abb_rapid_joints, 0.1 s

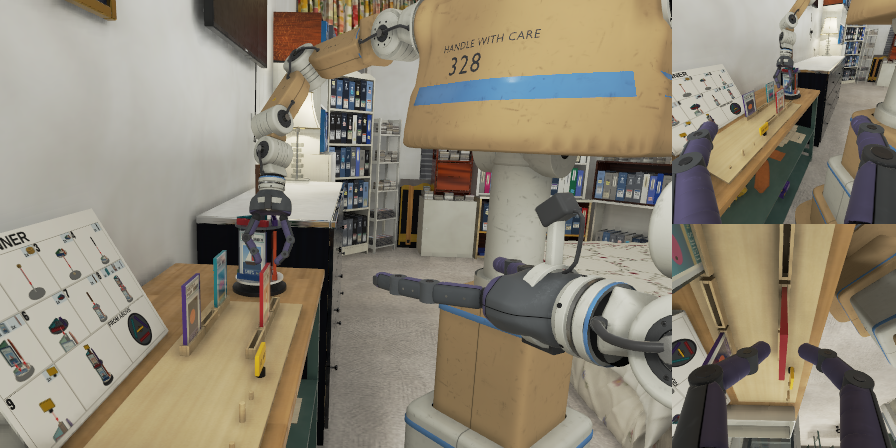R joints -3 86 -44 110 -31 -8 -37, 235 -441 960, 20 23 -95, -74 67 0, 26, tips 0 -21 146, 0 22 147. L joints 61 25 -102 37 -40 88 105, 382 135 1091, -26 -96 -7, -97 26 1, 126, tips 0 75 146, 0 -74 147. Torso joints 717. Base. Camera 769 410 1223, -64 -75 -18, -76 64 3
T_ROB_R: MoveAbsJ [-3.0,86.3,-44.1,110.1,-30.5,-7.6,-37.2], vmax, fine, tool0;
T_ROB_R: g_MoveTo 26.5;
T_ROB_R: Set_thumb [0.0,-21.4,146.2];
T_ROB_R: Set_index [0.0,21.7,146.6];
T_ROB_L: MoveAbsJ [61.0,25.1,-101.7,37.5,-39.8,87.7,105.4], vmax, fine, tool0;
T_ROB_L: g_MoveTo 126.1;
T_ROB_L: Set_thumb [0.0,74.6,146.0];
T_ROB_L: Set_index [0.0,-74.1,146.5];
Set_torso [716.6];
Set_base [0.0,0.0,0.0];

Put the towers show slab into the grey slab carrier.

T_ROB_R: MoveAbsJ [-2.9,83.1,-44.4,107.1,-30.8,-8.1,-39.5], vmax, fine, tool0;
T_ROB_R: g_MoveTo 16.7;
T_ROB_R: Set_thumb [0.0,-14.0,143.7];
T_ROB_R: Set_index [0.0,11.3,143.1];
Set_base [-0.1,0.0,0.0];
